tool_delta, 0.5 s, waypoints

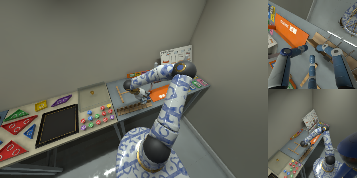R 99 656 482, 52 83 19, -79 56 -25, 30, tips 0 -23 147, 20 11 147, -19 11 147. Base. Head -22 48. Camera 738, 0 74 67, 100 0 0

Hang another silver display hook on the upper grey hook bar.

R503512521500500500501t500500499i500500499m500500500 B500500500 E502500
